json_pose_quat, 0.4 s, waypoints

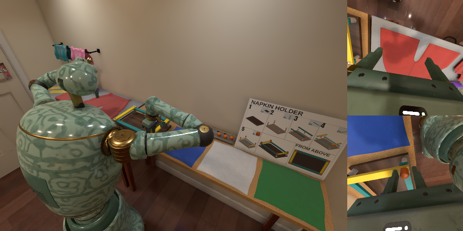R 381 -171 89, 2 18 -98, -100 6 0, 36. L 432 355 190, 0 0 -100, 0 100 0, 110. Base. Camera -167 -610 687, 73 39 -57, 47 -88 0
{"right": {"position": [0.381, -0.171, 0.089], "rotation": [0.069, -0.682, 0.726, 0.061], "gripper": 0.036}, "left": {"position": [0.432, 0.355, 0.190], "rotation": [0.000, 0.001, -1.000, 0.000], "gripper": 0.110}, "base": [0.000, 0.000, 0.000]}

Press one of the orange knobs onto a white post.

{"right": {"position": [0.381, -0.171, 0.102], "rotation": [0.068, -0.682, 0.726, 0.060]}}
